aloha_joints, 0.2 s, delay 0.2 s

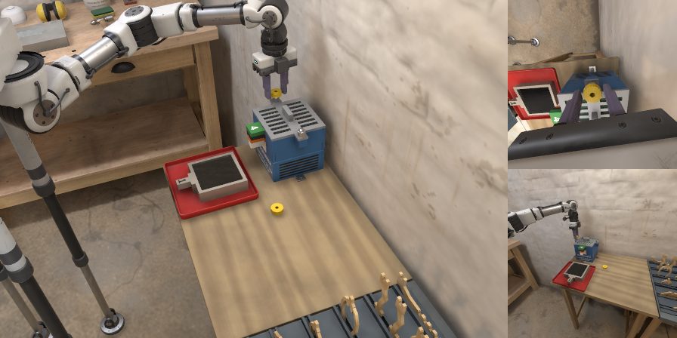R joints -51 98 85 74 -97 -97 -134, 832 136 180, 0 -1 -100, 94 34 0, 39. Torso joints 682. Base. Camera 653 -978 865, 7 76 -65, 99 -14 -6
[-0.885, 1.715, 1.489, 1.298, -1.695, -1.685, -2.340, 0.36, 0.682, 0.000, 0.000, 0.000]

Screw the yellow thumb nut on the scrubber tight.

[-0.889, 1.730, 1.508, 1.303, -1.712, -1.669, -2.789, 0.20, 0.682, 0.000, 0.000, 0.000]
